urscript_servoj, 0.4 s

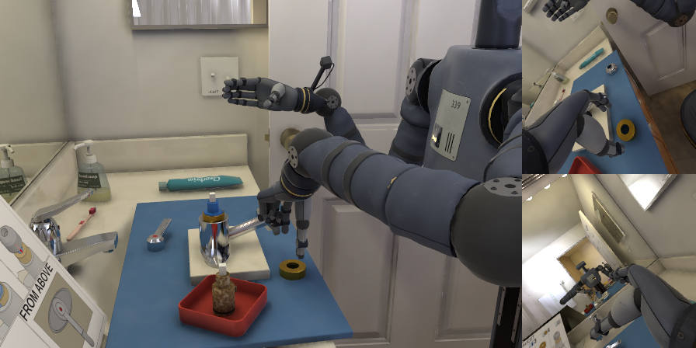R joints 6 14 19 141 43 -53 64, 494 -227 290, 62 78 -5, 75 -58 31, 96, tips 15 -12 123, 21 106 124, 4 106 125, -13 107 122, -28 104 102. L joints 79 56 -85 125 85 -50 -4, 423 94 82, 2 -5 -100, -32 95 -6, 72, tips 15 -3 125, 24 -90 126, 7 -91 125, -10 -40 66, -22 -39 60. Torso joints 622. Base. Camera 493 870 453, -2 -95 -31, -100 3 -1
servoj([0.1108, 0.2511, 0.3236, 2.4585, 0.7572, -0.9241, 1.1103]) # right
rq_move(0) # right
set_thumb([0.015, -0.012, 0.123]) # right
set_index([0.021, 0.106, 0.124]) # right
set_middle([0.004, 0.106, 0.125]) # right
set_ring([-0.013, 0.107, 0.122]) # right
set_little([-0.028, 0.104, 0.102]) # right
servoj([1.3715, 0.9832, -1.4800, 2.1770, 1.4867, -0.8689, -0.0780]) # left
rq_move(63) # left
set_thumb([0.015, -0.003, 0.125]) # left
set_index([0.024, -0.090, 0.126]) # left
set_middle([0.007, -0.091, 0.125]) # left
set_ring([-0.010, -0.040, 0.066]) # left
set_little([-0.022, -0.039, 0.060]) # left
set_torso([0.622])
set_base([0.000, 0.000, 0.0000])

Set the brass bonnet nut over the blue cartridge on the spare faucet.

servoj([0.1103, 0.2511, 0.3243, 2.4574, 0.7584, -0.9232, 1.1095]) # right
servoj([1.3091, 0.9565, -1.4669, 2.3258, 1.0290, -1.0593, 0.6315]) # left
rq_move(64) # left
set_index([0.024, -0.089, 0.126]) # left
set_little([-0.021, -0.039, 0.059]) # left
